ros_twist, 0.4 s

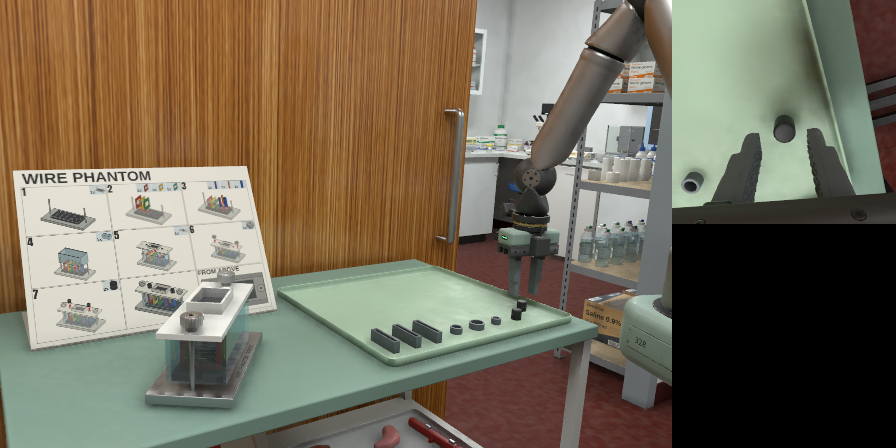R 132 -355 910, 0 0 -100, -99 -13 0, 35. Base. Camera 739 644 1242, -21 -96 -19, -98 21 4

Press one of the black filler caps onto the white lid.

twist: {linear: {x: 0.001, y: -0.002, z: -0.058}, angular: {x: 0.00, y: 0.00, z: 0.00}}
gripper: {position: 0.035}
cmd_vel: {linear: {x: 0.000, y: 0.000}, angular: {z: 0.000}}
